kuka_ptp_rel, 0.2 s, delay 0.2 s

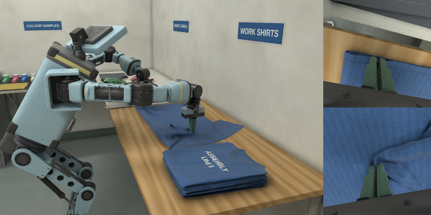R joints 121 29 -96 55 -87 83 -66, 673 -283 27, 1 1 -100, -100 -2 -1, 3. L joints -39 140 55 99 -78 66 -37, 535 239 25, -1 0 -100, 100 2 -1, 5. Torso joints 326. Base. Camera 120 -1558 588, 28 91 -30, 96 -29 -1

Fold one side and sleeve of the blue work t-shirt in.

R: PTP_REL {A1 0.01, A2 0.02, A3 0.00, A4 0.03, A5 0.00, A6 0.01, A7 0.27}
R: GRIP(4.7)
L: PTP_REL {A1 -0.01, A2 0.04, A3 0.03, A4 -0.12, A5 0.08, A6 0.05, A7 -0.09}
L: GRIP(0.0)
